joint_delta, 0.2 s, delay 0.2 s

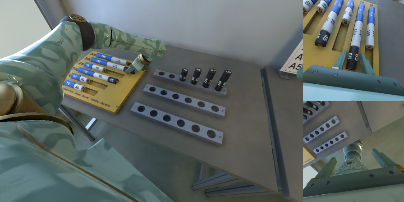R joints 138 29 -93 101 -95 122 -148, 399 -100 354, 0 0 -100, 0 -100 0, 110. L joints 96 46 -113 77 106 -123 2, 516 484 34, -18 69 -70, 97 25 0, 42. Torso joints 293. Base. Head 38 52. Camera 144 46 471, 49 38 -79, 61 -79 0

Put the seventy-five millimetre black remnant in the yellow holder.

R500500501501500500501500 L517517509518517495493500 B500500500 E500500
